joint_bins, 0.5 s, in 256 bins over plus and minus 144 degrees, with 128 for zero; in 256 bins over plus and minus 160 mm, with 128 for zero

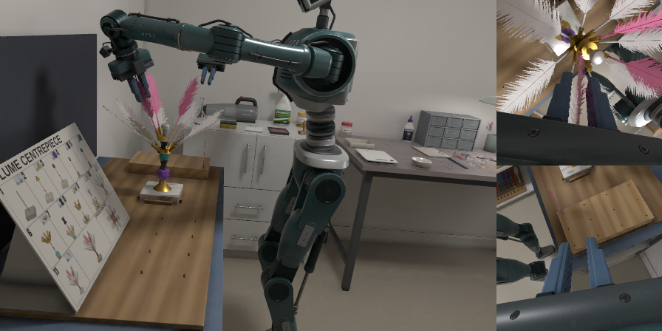R joints 69 85 -66 111 126 -69 -59, 403 -288 344, 14 67 -73, 98 -20 0, 18. L joints 96 28 -94 48 118 -103 -23, 556 209 343, -31 -30 -90, -66 -62 43, 18. Torso joints 490. Base. Camera 318 1445 548, -7 -95 -30, -99 4 11

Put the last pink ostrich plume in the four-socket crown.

128 128 128 128 128 128 128 42 130 116 128 115 125 123 125 74 128 128 128 128
